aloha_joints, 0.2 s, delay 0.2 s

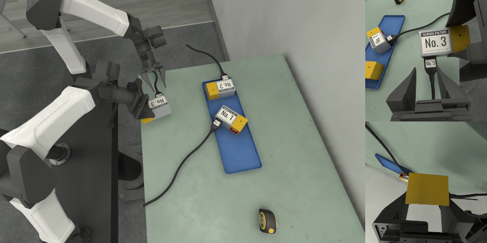R joints 67 35 78 40 135 32, 341 102 124, 77 1 -64, -27 91 -31, 67. L joints -8 10 124 39 43 98, 389 191 137, 19 -72 -67, -97 -24 -1, 47. Camera 461 -201 723, 0 37 -93, 99 -14 -5
[-0.144, 0.180, 2.161, 0.680, 0.742, 1.714, 0.63, 1.172, 0.618, 1.368, 0.706, 2.348, 0.557, 0.89]

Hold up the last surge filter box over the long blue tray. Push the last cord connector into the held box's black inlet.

[-0.166, 0.175, 2.148, 0.729, 0.740, 1.678, 0.63, 1.172, 0.618, 1.368, 0.706, 2.347, 0.556, 0.75]
